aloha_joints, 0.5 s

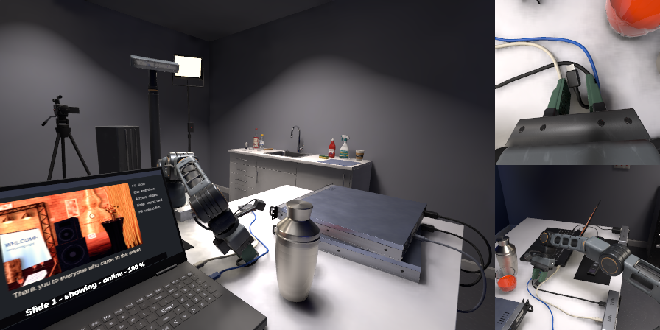R joints 66 69 32 34 85 76, 407 -535 952, 48 29 -83, 54 -84 2, 29. Torso joints 493. Camera 383 -1117 1293, 4 98 -18, 100 -3 3
[1.158, 1.207, 0.551, 0.589, 1.485, 1.323, 0.31, 0.493]

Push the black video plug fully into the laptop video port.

[1.143, 1.215, 0.545, 0.588, 1.488, 1.316, 0.00, 0.493]
